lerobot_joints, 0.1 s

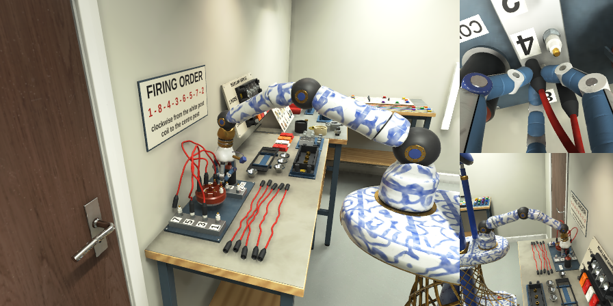R joints 12 63 -1 56 3 55 -57, 687 -137 67, 10 0 -99, 73 68 8, 10, tips 0 -13 145, 13 7 146, -11 6 146. Torso joints 579. Base. Camera 271 894 623, 32 -87 -37, -94 -34 -3
{"j1.pos": 12.2, "j2.pos": 62.7, "j3.pos": -1.3, "j4.pos": 56.2, "j5.pos": 3.0, "j6.pos": 55.4, "j7.pos": -56.9, "grip.pos": 7, "thumb_x.pos": 0.0, "thumb_y.pos": -12.7, "thumb_z.pos": 144.9, "index_x.pos": 12.7, "index_y.pos": 6.8, "index_z.pos": 145.5, "middle_x.pos": -10.6, "middle_y.pos": 5.9, "middle_z.pos": 145.6, "t1.pos": 578.7, "forward.pos": 0.0, "left.pos": 0.0, "turn_left.pos": 0.0}

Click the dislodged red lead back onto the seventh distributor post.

{"j1.pos": 12.3, "j2.pos": 62.0, "j3.pos": -1.3, "j4.pos": 56.4, "j5.pos": 3.0, "j6.pos": 55.8, "j7.pos": -56.9, "grip.pos": 19, "thumb_x.pos": 0.0, "thumb_y.pos": 13.7, "thumb_z.pos": 126.9, "index_x.pos": -22.3, "index_y.pos": -12.7, "index_z.pos": 115.5, "middle_x.pos": 23.5, "middle_y.pos": -13.6, "middle_z.pos": 114.3, "t1.pos": 578.8, "forward.pos": 0.0, "left.pos": -0.1, "turn_left.pos": 0.0}
